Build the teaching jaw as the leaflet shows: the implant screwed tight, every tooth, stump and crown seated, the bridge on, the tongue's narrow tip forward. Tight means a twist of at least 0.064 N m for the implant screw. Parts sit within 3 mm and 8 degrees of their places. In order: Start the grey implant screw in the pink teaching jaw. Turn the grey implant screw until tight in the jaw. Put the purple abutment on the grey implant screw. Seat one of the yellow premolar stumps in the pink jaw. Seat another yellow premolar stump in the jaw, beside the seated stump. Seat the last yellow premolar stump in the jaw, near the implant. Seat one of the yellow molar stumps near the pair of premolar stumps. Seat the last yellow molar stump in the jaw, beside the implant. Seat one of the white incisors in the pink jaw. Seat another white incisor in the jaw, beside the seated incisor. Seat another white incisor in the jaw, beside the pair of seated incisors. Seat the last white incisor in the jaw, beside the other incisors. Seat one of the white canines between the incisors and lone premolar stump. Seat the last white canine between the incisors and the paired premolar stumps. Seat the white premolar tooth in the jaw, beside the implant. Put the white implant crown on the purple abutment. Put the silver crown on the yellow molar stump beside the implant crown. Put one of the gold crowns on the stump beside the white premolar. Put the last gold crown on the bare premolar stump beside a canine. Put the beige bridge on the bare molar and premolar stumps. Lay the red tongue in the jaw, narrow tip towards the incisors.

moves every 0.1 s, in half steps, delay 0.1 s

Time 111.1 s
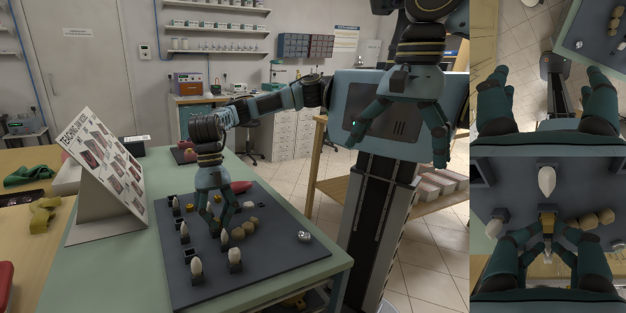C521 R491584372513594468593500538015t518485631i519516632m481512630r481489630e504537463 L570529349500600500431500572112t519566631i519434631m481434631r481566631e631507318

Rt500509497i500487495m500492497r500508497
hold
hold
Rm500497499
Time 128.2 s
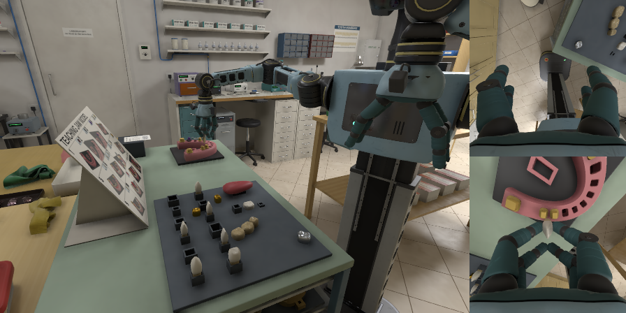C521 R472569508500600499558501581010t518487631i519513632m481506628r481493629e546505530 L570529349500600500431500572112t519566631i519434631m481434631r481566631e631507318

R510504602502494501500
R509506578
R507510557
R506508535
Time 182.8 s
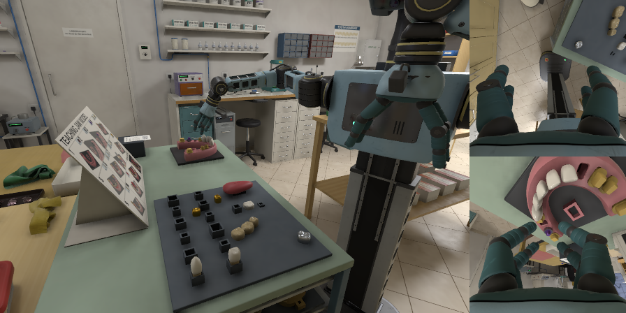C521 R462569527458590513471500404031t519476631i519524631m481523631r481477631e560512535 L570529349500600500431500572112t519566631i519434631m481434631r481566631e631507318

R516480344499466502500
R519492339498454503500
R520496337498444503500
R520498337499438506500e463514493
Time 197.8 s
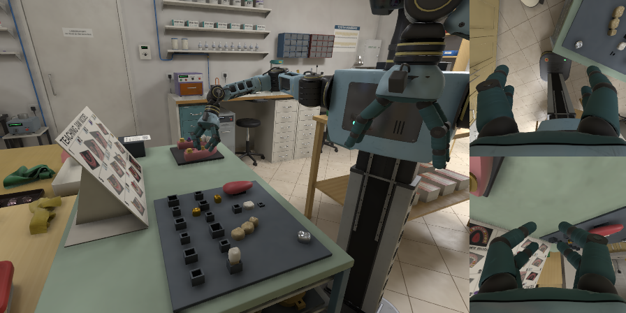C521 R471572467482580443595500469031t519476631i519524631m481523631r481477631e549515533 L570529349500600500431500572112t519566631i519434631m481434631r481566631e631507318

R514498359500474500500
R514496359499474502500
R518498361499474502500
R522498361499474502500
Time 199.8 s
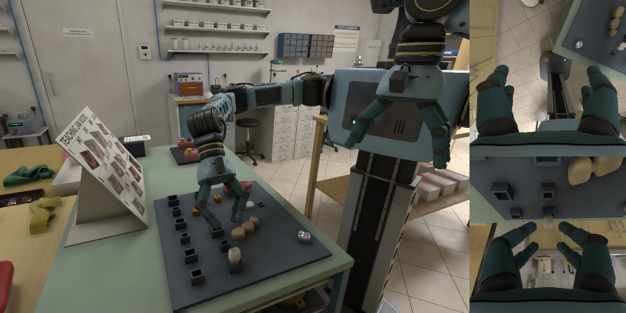C521 R499573353523580445593499538031t519476631i519524631m481523631r481477631e502525459 L570529349500600500431500572112t519566631i519434631m481434631r481566631e632507318

R528510442
R519510462
R511508481
hold
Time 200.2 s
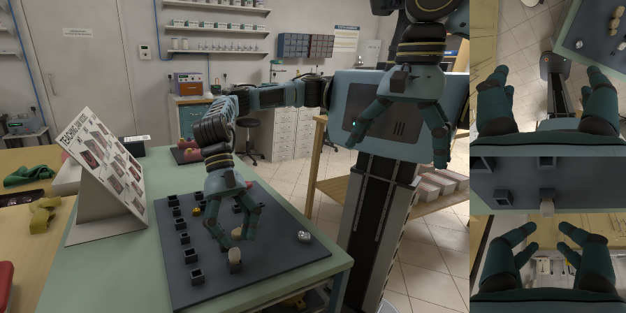C521 R502574345523580445593500538031t519476631i519524631m481523631r481477631e503525452 L570529349500600500431500572112t519566631i519434631m481434631r481566631e631507318

R503500499
hold
hold
R502510501
R502522501
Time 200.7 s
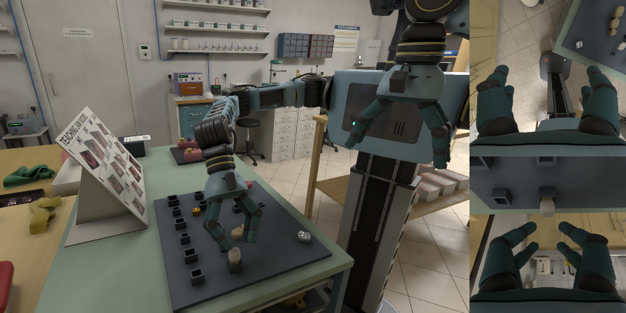C521 R503575345523580444593500538031t519476631i519524631m481523631r481477631e504526451 L570529349500600500431500572112t519566631i519434631m481434631r481566631e631507318

R501534503
R501536503
R501532503
R502524501
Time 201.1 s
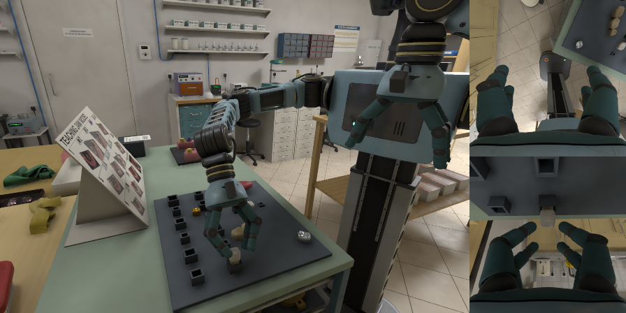C521 R502581345523580444593500538031t519476631i519524631m481523631r481477631e504528451 L570529349500600500431500572112t519566631i519434631m481434631r481566631e631507318

R502514501
hold
hold
hold
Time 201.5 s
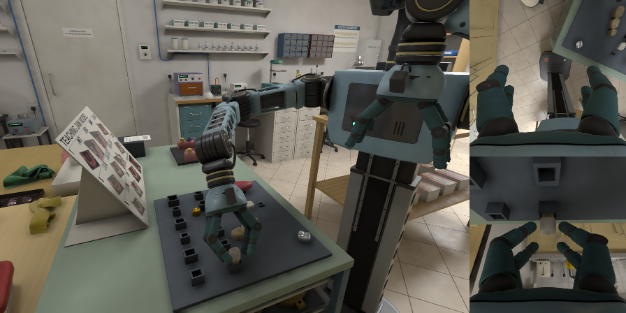C521 R502583345523580444593500538031t519476631i519524631m481523631r481477631e504529450 L570529349500600500431500572112t519566631i519434631m481434631r481566631e631507318

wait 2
Rt500512500i500488500m500489500r500512500
hold
Rt500509500i500491500m500492500r500508500
Rt500502498i500495497m500497498r500503498
Rt500505497i500489495m500495497r500505497
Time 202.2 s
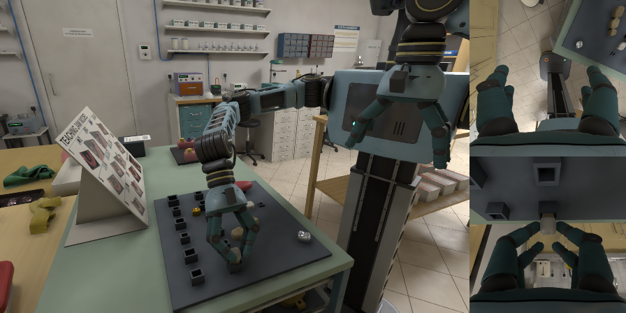C521 R502583345522580444593500538019t519483632i519519632m481514631r481486631e504529451 L570529349500600500431500572112t519566631i519434631m481434631r481566631e631507318

Rt500507496i500487494m500494496r500507496
Rt500509497i500487495m500493497r500508497
Ri500487496r500505498
R503498504
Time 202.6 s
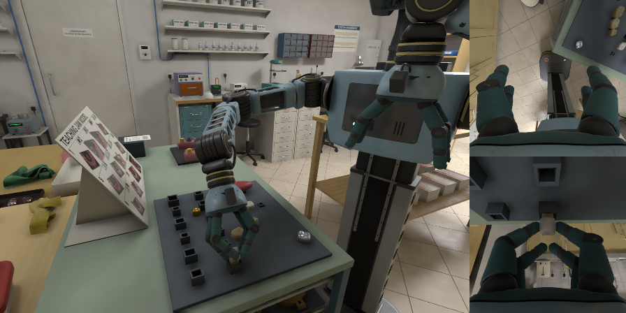C521 R502583345523580444593500538018t519483631i519517631m481508627r481493628e504529450 L570529349500600500431500572112t519566631i519434631m481434631r481566631e631507318

Rm500498500
R503494502
R502484501
R502470501
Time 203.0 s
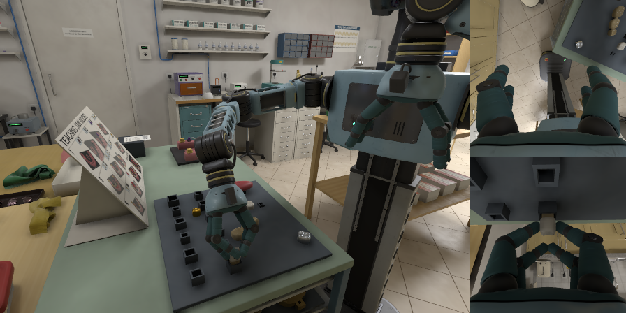C521 R503582345522580444593500538018t519483631i519518631m481507628r481493627e504529451 L570529349500600500431500572112t519566631i519434631m481434631r481566631e631507318

R502456501
R502444505
R500432512
R496426528
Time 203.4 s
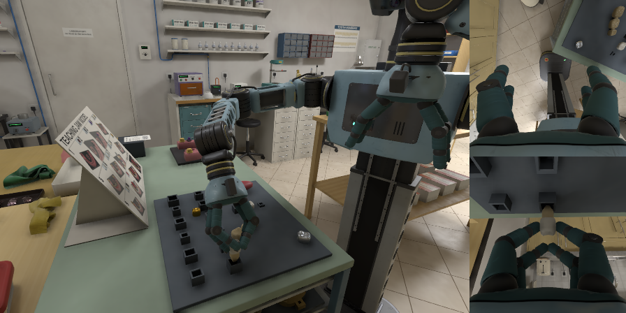C521 R502575345522580444593500537018t519483631i519518631m481507628r481493627e503525452 L570529349500600500431500572112t519566631i519434631m481434631r481566631e631507318

R488428551500502500500
R480440581500506500500
R473456606501512498500
R468470628501522498500
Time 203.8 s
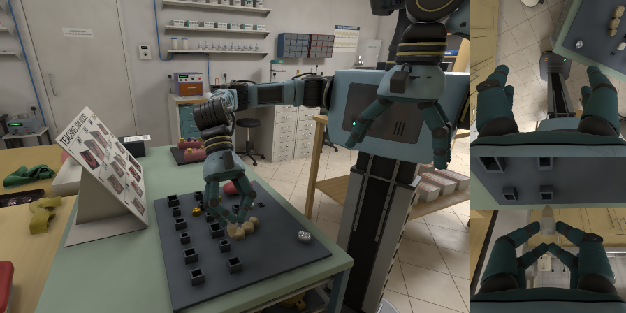C521 R501565352521580444593501536018t519483631i519518631m481507628r481493627e502522459 L570529349500600500431500572112t519566631i519434631m481434631r481566631e631507318

R463484644501534498500
R460492654500544500500
R459498660501552498500
R458500662501556498500
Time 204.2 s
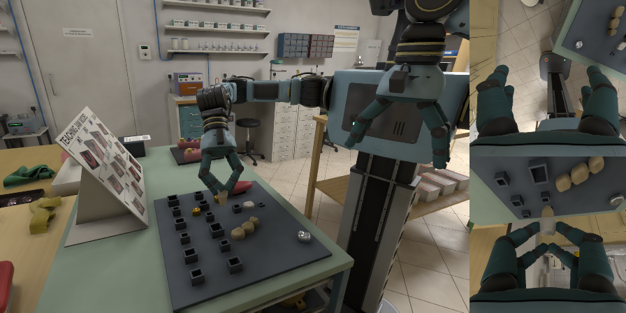C521 R494561375511580441598501519018t519483631i519518631m481507628r481493627e503520483 L570529349500600500431500572112t519566631i519434631m481434631r481566631e631507318

R457500664501558498500
R457500664501558498500
R460500663501558498500
R460500663503558499500
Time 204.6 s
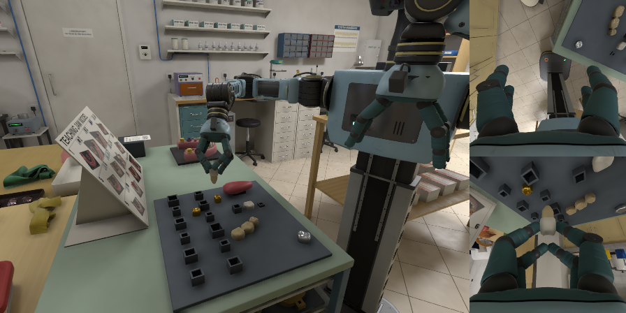C521 R486561402491579440599500486018t519483631i519518631m481507628r481493627e514519508 L570529349500600500431500572112t519566631i519434631m481434631r481566631e631507318

R458500662503560499500e604498592 Le500500500
R458500662503560499500e604500576
R459500660501560498500e604504565
R458500662501558498500e604500556
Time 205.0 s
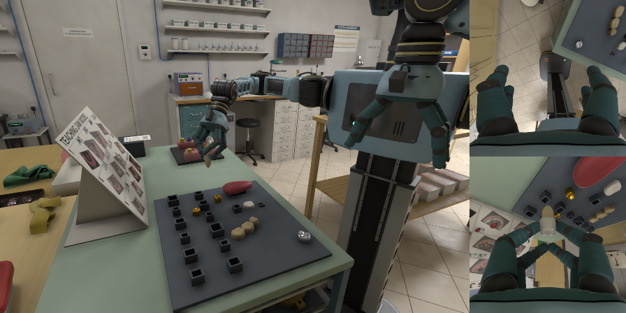C521 R477561433470580448586500450018t519483631i519518631m481507628r481493627e537518528 L570529349500600500431500572112t519566631i519434631m481434631r481566631e631507318

R460500663500558500500e599502544
R460500663502560501500
R460500663502560501500
R460500663503560499500
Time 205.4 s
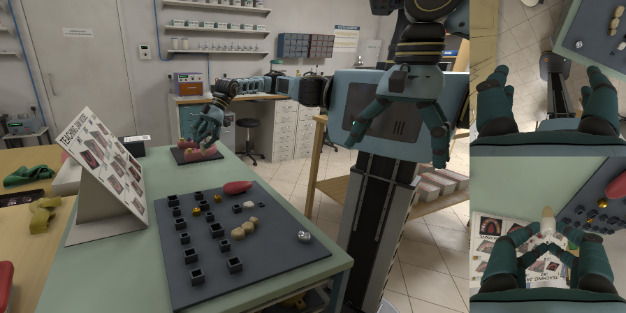C521 R469561460454579460565499424018t519484631i519518631m481507628r481493627e553518534 L570529349500600500431500572112t519566631i519434631m481434631r481566631e631507318

R460498663503560499500e553496511
R460498663503560499500e544498508
R460498663502558501500e534498505
R460500663502554501500e523498504
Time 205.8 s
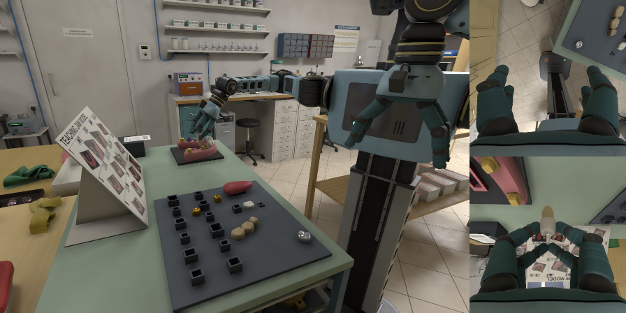C521 R463561484445580476540499408018t519484631i519518631m481507628r481493627e560518536 L570529349500600500431500572112t519566631i519434631m481434631r481566631e631507318

R461500664502548501500e509496500
R464500656502538501500e500502500
R468500645502528501500e494502499
R472502624502518501500e491508500
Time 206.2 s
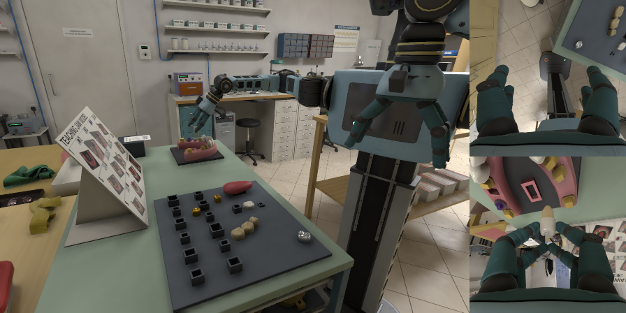C521 R455561514440580493511499401018t519484631i519518631m481507628r481493627e562518536 L570529349500600500431500572112t519566631i519434631m481434631r481566631e631507318

R477504604
R483508580
R489510558
R493510537
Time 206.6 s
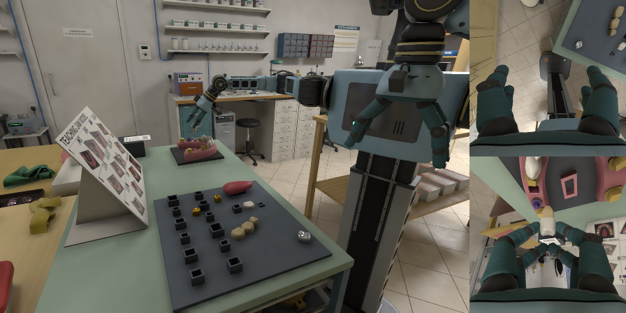C521 R451562530440580496505499400018t519484631i519518631m481507628r481493627e561519536 L570529349500600500431500572112t519566631i519434631m481434631r481566631e631507318

hold
hold
Ri500486495
hold
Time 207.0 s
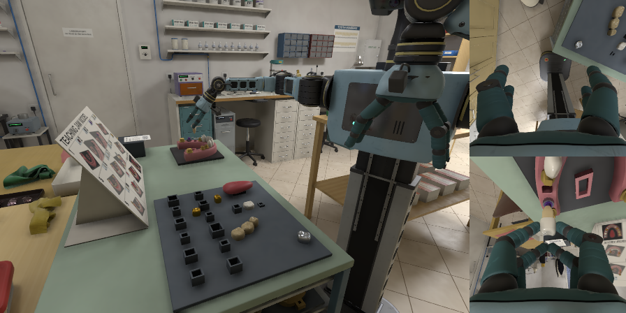C521 R450564534440580497505500400018t519484631i519518631m481507628r481493627e560519536 L570529349500600500431500572112t519566631i519434631m481434631r481566631e631507318

hold
R504506500
R504516500
R504528500
R504536500
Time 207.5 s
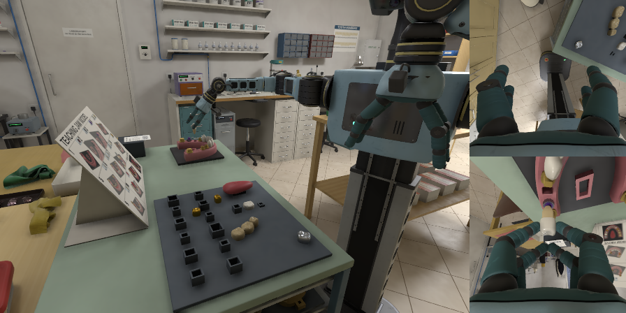C521 R450566534440580497505500400018t519484631i519518631m481507628r481493627e560520536 L570529349500600500431500572112t519566631i519434631m481434631r481566631e631507318

R504546500
R504550500
R503548499e494514499
R502542501e494514499
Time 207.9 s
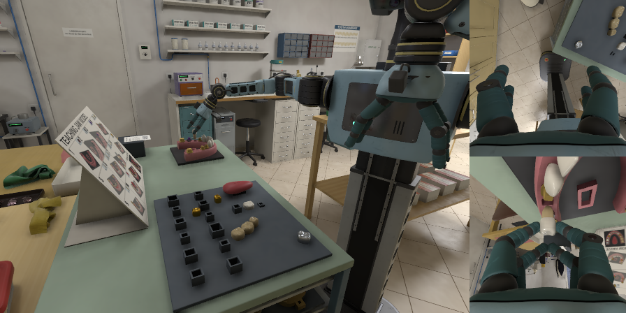C521 R450572535440580497505500400018t519484631i519518631m481507628r481493627e560520536 L570529349500600500431500572112t519566631i519434631m481434631r481566631e631507318

R502534501e497514498
R503526502
R504514500
hold
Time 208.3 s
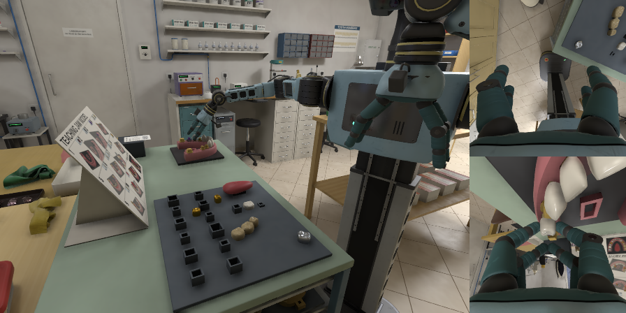C521 R450580535440580497505500400018t519484631i519518631m481507628r481493627e559523535 L570528349500600500431500572112t519566631i519434631m481434631r481566631e632507318

hold
hold
Rt500505499i500489496r500501500
Rt500502500i500496499m500499500
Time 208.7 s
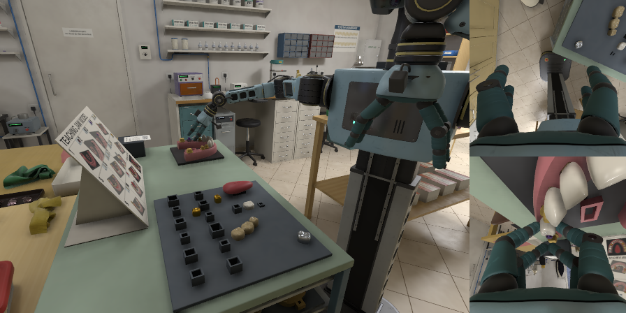C521 R450580535440580497505500400018t519484631i519518631m481507628r481493628e559523535 L570529349500600500431500572112t519566631i519434631m481434631r481566631e632507318

Rt500499500i500501500m500501500r500499500
Rt500497499i500504500m500503500r500497500
Rt500495499i500505500m500506500r500495500
Rt500492500i500508500m500513502r500487502
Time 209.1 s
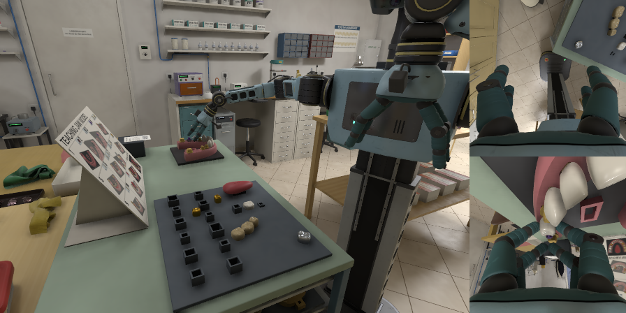C521 R450580535440580497505500400023t519481631i519520631m481509628r481491628e559523535 L570529349500600500431500572112t519566631i519434631m481434631r481566631e632507318

R503496499t500495500i500504499m500513502r500487502
R503496499m500511502r500489502
R503494499r500493502
R502482501
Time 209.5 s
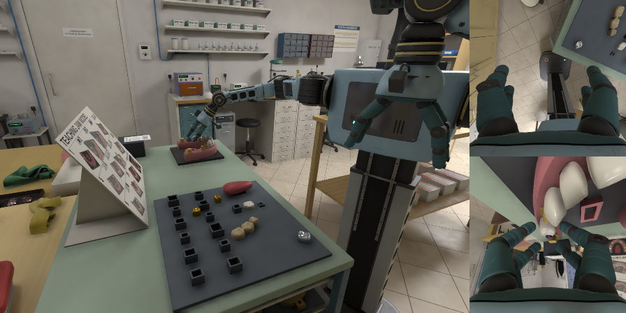C521 R450580535440580497505500400034t519475631i519525631m481522630r481479630e559523535 L570529349500600500431500572112t519566631i519434631m481434631r481566631e632507318

R504466497i500500501m500502501
R510450485
R518444467500498500500r500499500
R533452429500488500500e523488504
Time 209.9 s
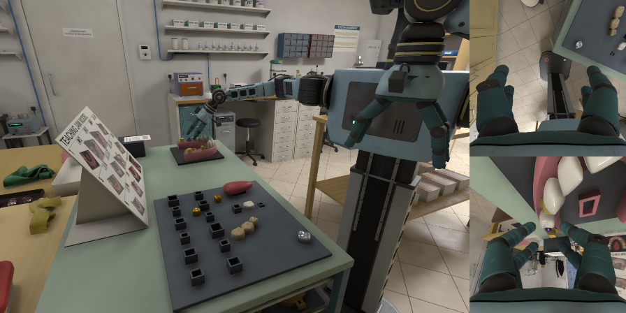C521 R451574533440580497505500400034t519475631i519525631m481525631r481476631e561521536 L570529349500600500431500572112t519566631i519434631m481434631r481566631e632507318

R547468398499474497500e532494504
R557482374500448496500e530506503
R561492365502422492500e513514501
R561496365503400490500e494518499
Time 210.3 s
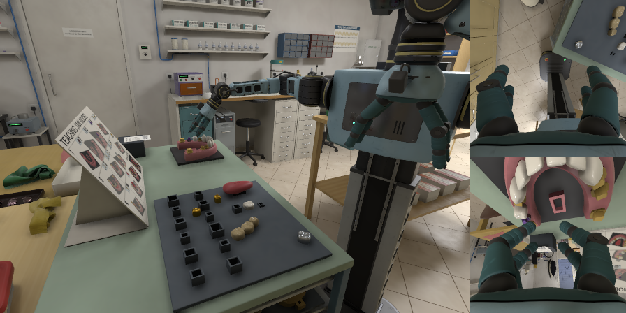C521 R457569519441580490517500401034t519475631i519525632m481525631r481475631e565520536 L570529349500600500431500572112t519566631i519434631m481434631r481566631e631507318

R560498368503388490500e479520497
R560500371505384491500e457514495
R560498371507382492500e445510492
R564500373508382493500e433510488
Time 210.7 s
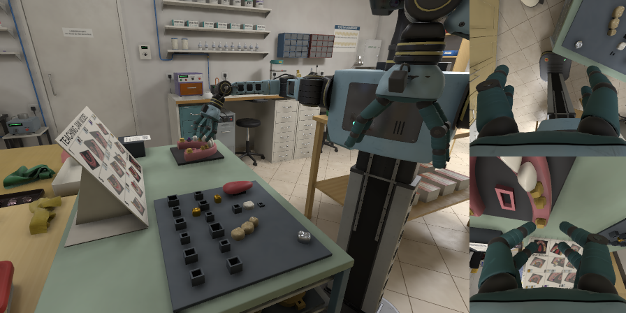C521 R468569494464585461575501434034t519475631i519525632m481525631r481475631e561523536 L570529349500600500431500572112t519566631i519434631m481434631r481566631e631507318

R565496376508382493500e418502482
R565498378509382496500e414500477
R565498378510382499500e406492471
R567498379509382500500e399492460
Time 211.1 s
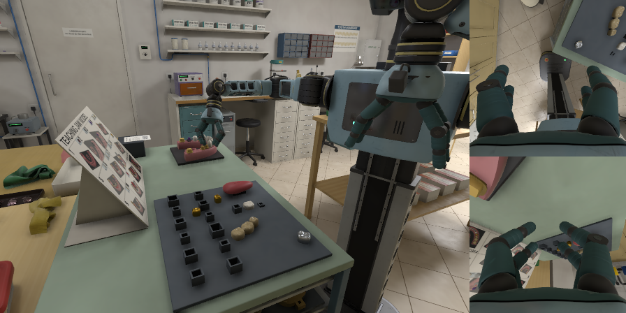C521 R479570473497588453600501496034t519475631i519525632m481525631r481475631e547523532 L570529349500600500431500572112t519566631i519434631m481434631r481566631e631507318

R566498381511382501500e393490450
R566498386510382503500
R567500388508384507500
R566500390505384507500
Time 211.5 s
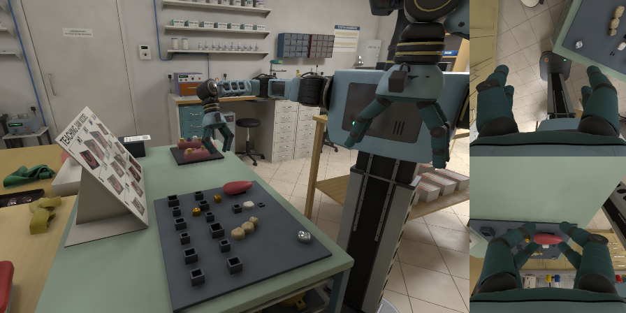C521 R490570454525591467580500560034t519475631i519525632m481525631r481475631e530521523 L570529349500600500431500572112t519566631i519434631m481434631r481566631e631507318

R565500392504386509500
R562498393504386509500
R561500394503386511500
R561502390500388512500e423486375
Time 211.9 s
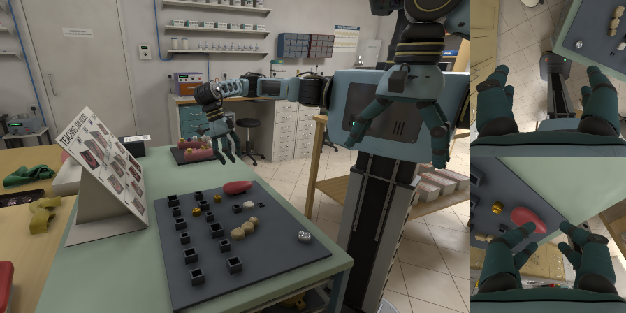C521 R500570438534593488532500595034t519475631i519525632m481525631r481475631e517519512 L570529349500600500431500572112t519566631i519434631m481434631r481566631e631507318

R561506390499394511500e433488369
R559514391496414507500e448488371
R552524398497436505500
R542536416496462503500
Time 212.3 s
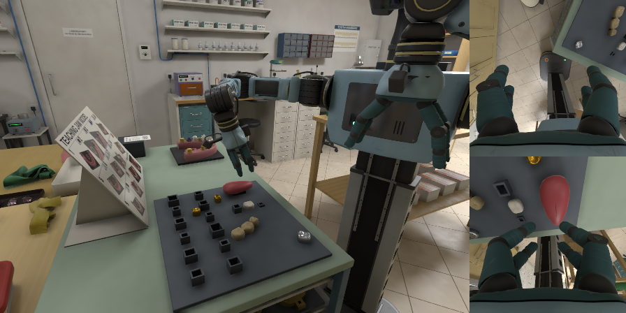C521 R510572417529595511466499594034t519475631i519525632m481525631r481475631e504517485 L570529349500600500431500572112t519566631i519434631m481434631r481566631e631507318

R533542436496482503500
R521544462
R512538482
R504524493
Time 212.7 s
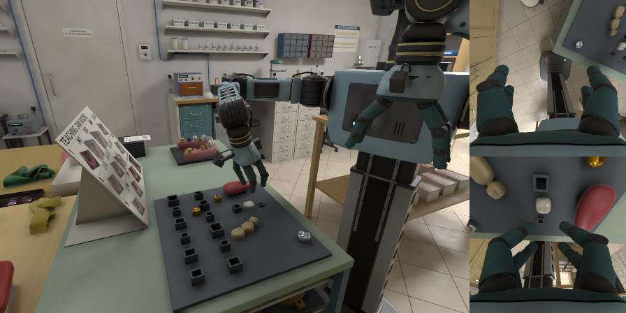C521 R515578407526595514454500589034t519475631i519525632m481525631r481475631e502518476 L570529349500600500431500572112t519566631i519434631m481434631r481566631e631507318

hold
R502502501
hold
R502500501500500500500
hold
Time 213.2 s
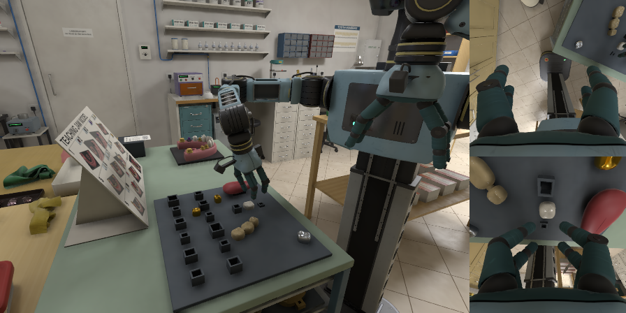C521 R516581406526596513454500589034t519475631i519525632m481525631r481475631e502519475 L570529349500600500431500572112t519566631i519434631m481434631r481566631e631507318

R502498501
R502506501
R500518500
R500534500
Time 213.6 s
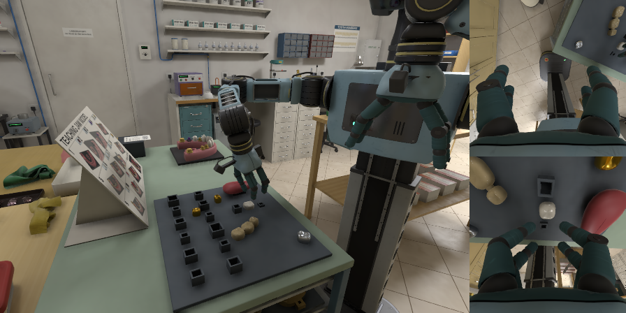C521 R516582406526596513454500589034t519475631i519525632m481525631r481475631e502520475 L570529349500600500431500572112t519566631i519434631m481434631r481566631e631507318

R500544500
R503544499
R503536499
R502526501
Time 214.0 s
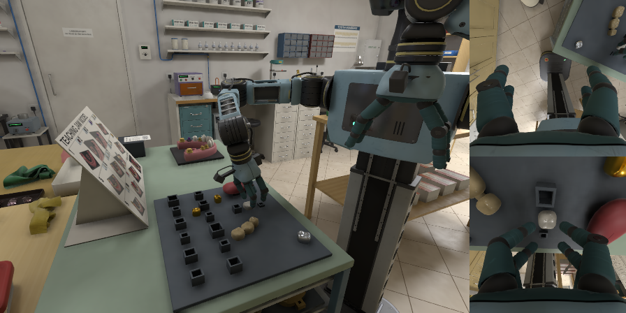C521 R515589406526595514454500589034t519475631i519525632m481525631r481475631e502522474 L570529349500600500431500572112t519566631i519434631m481434631r481566631e631507318

hold
R502504501500502500500
hold
hold
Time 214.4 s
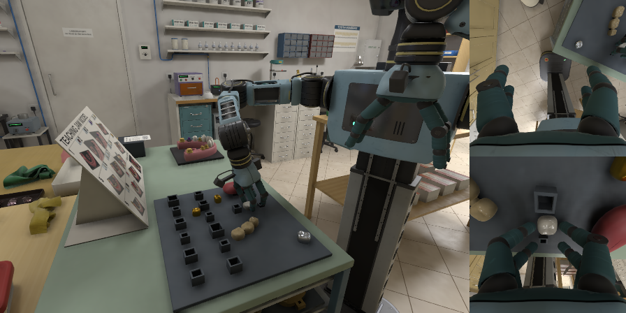C521 R515591406526596513455500589034t519475631i519525632m481525631r481475631e502523474 L570529349500600500431500572112t519566631i519434631m481434631r481566631e631507318

Ri500500499
Rt500505500i500493499m500494500r500506500
Rt500511501i500487500m500488500r500512500
R502500501t500511500m500488500r500512500
Rt500500499i500499499m500499499r500501499
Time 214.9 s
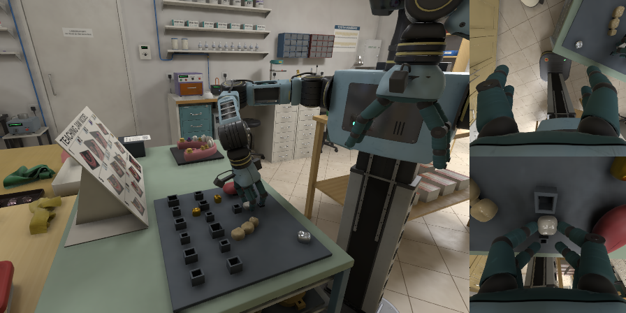C521 R515591406527596513455500589025t519479632i519521632m481518631r481482631e502523474 L570529349500600500431500572112t519566631i519434631m481434631r481566631e631507318

Rt500502498i500495497m500500498r500500498
hold
Rt500505499i500493498m500497499r500503499
hold
hold
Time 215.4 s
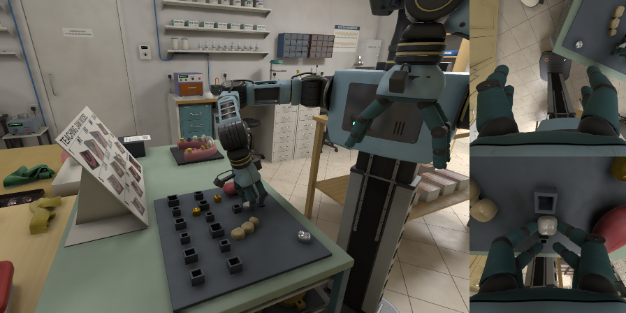C521 R515591406527596513455500589025t519479631i519520631m481515630r481485629e502523474 L570529349500600500431500572112t519566631i519434631m481434631r481566631e631507318

hold
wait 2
R503492502
R503482502
R502466501
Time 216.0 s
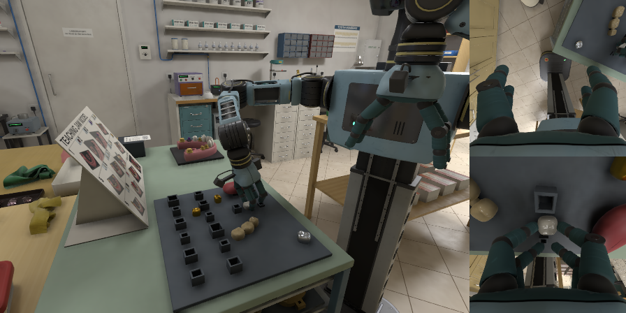C521 R515590406527596513455500589025t519479631i519521631m481513629r481487629e502523474 L570529349500600500431500572112t519566631i519434631m481434631r481566631e631507318

R500454504
R495444513500502500500
R491438525500504500500
R481438542500514500500
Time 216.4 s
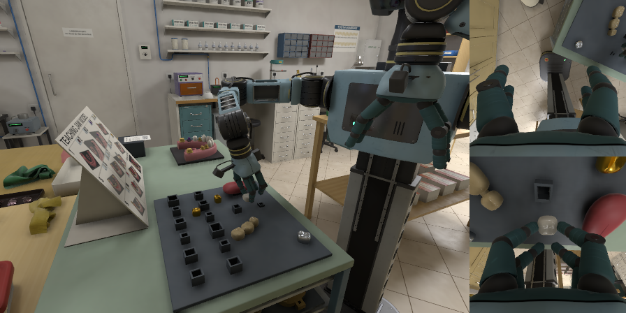C521 R515583407527596513455500590025t519479631i519521631m481513629r481487629e502521475 L570529349500600500431500572112t519566631i519434631m481434631r481566631e631507318

R471442560500524500500
R461452579502546501500
R453464593503564499500
R445478602503586499500
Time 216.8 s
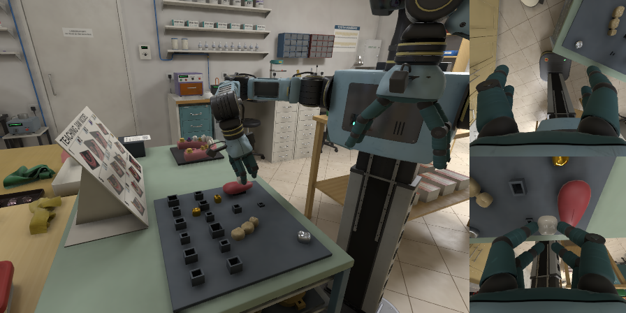C521 R509574417528596508472500596025t519479631i519521631m481513629r481487629e504518487 L570529349500600500431500572112t519566631i519434631m481434631r481566631e631507318

R442488608501602498500
R439496610502610501500
R436498611502614501500
R433500612502614501500
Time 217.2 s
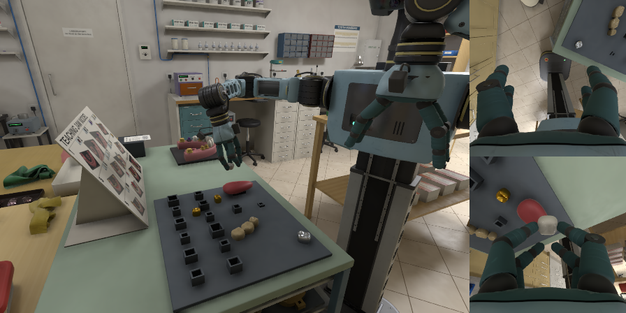C521 R499572435528596491529501596025t519479631i519521631m481513629r481487629e514519507 L570529349500600500431500572112t519566631i519434631m481434631r481566631e631507318

R432500613503614499500e582512580 Le500498500
R431498615503614499500e579514567
R430498614500614500500e576514556
R429500616502614501500e569510545
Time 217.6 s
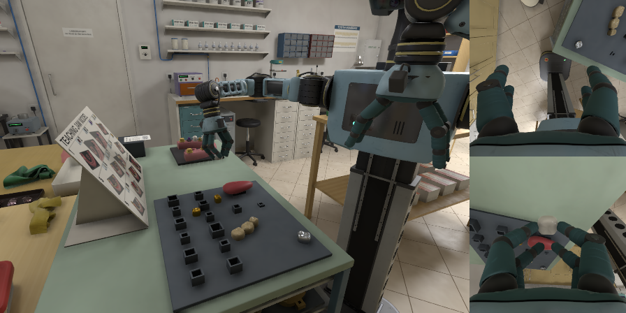C521 R485572456515595474587500549025t519479631i519521631m481513629r481487629e531521524 L570529349500600500431500572112t519566631i519434631m481434631r481566631e632507318

R427500619502614501500e562506537
R427498622502614501500e552506526
R427498624502614501500e541500521
R428498625502614501500e531498515
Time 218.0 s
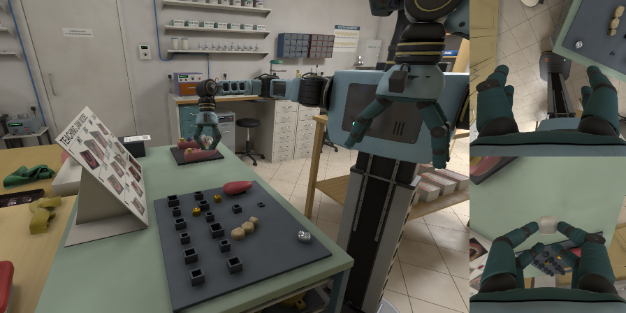C521 R474572474498595470600499492025t519479631i519521631m481513629r481487629e539522529 L570528349500600500431500572112t519566631i519434631m481434631r481566631e632507318

R429500628502614501500e520496509
R428498629502614501500e513498505
R430498630502612501500e500496500
R431498633503606502500e487494495
